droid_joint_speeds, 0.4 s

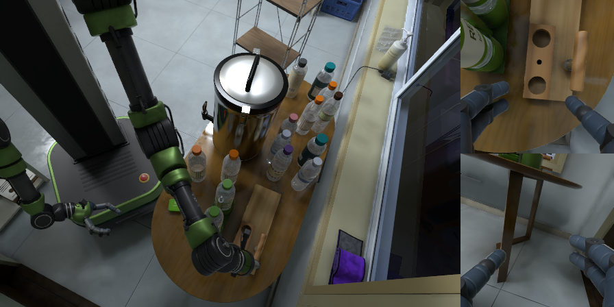R joints 6 -11 47 75 -73 -62, 319 -36 352, 69 70 -20, 71 -60 36, 76, tips 0 -47 145, 12 46 147, -12 46 146. L joints 1 31 62 -37 -70 -141, 666 318 555, -18 21 -96, 77 63 -1, 68, tips 0 43 145, 12 -42 146, -12 -42 146. Torso joints 354. Base. Camera 717 173 1435, -38 29 -88, 46 88 9

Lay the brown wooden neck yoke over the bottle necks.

[0.00, 0.00, 0.00, 0.00, 0.00, 0.00, 0.40, 0.000, 0.000, 0.000, 0.000, 0.000, 0.000, 0.000, 0.000, 0.000, 0.00, 0.01, -0.03, 0.00, 0.02, 0.01, 0.46, 0.000, 0.000, 0.000, 0.000, 0.000, 0.000, 0.000, 0.000, 0.000, 0.000, 0.000, 0.000, 0.000]
